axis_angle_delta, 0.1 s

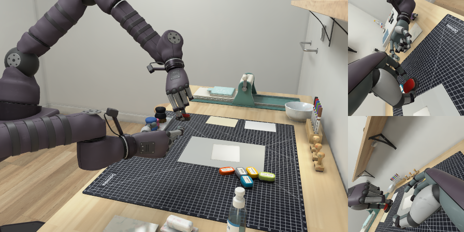R 660 72 174, 0 100 -9, 100 0 0, 40, tips 15 3 140, 15 81 141, 6 35 80, -9 32 70, -22 32 62. L 675 198 170, 34 5 -94, -15 99 0, 15, tips 15 -21 140, 15 -63 141, 6 -37 67, -9 -36 58, -23 -35 52. Camera 930 -747 527, -27 90 -35, 96 29 1

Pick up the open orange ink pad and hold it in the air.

right rotation: -0.79 0.24 -0.57 0.1; gripper: 4.0; thumb: 0.0 0.0 0.0; index: 0.0 0.0 0.0; middle: 0.0 0.0 0.0; ring: 0.0 0.0 0.0; little: 0.0 0.0 0.0
left position: -1.6 -6.2 1.1; rotation: 0.00 0.01 -1.00 6.7; gripper: 0.0; thumb: 0.1 -0.9 -0.2; index: 0.1 0.8 -0.3; middle: 0.0 0.0 0.0; ring: 0.0 0.0 0.0; little: 0.0 0.0 0.0
